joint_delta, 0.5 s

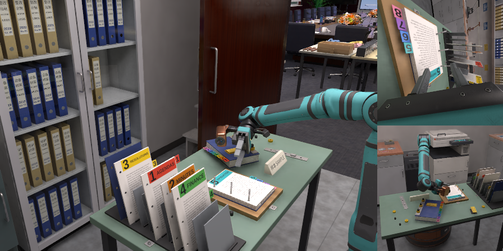R joints 1 -2 116 54 104 -35, 507 170 102, -45 79 -42, -19 38 91, 50. Base. Camera -248 1011 695, 72 -58 -38, -62 -78 0

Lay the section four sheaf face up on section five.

R425446532583419325472 B500500500
